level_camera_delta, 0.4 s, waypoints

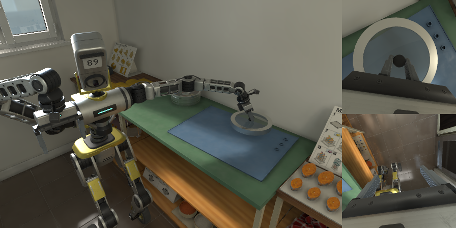R -358 439 619, 0 100 0, -78 0 -63, 110. L 451 718 1208, 44 90 0, 0 0 -100, 31. Base. Camera 1641, -2 49 87, 100 4 0

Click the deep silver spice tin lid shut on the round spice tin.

R500500500 L446465634500504500484
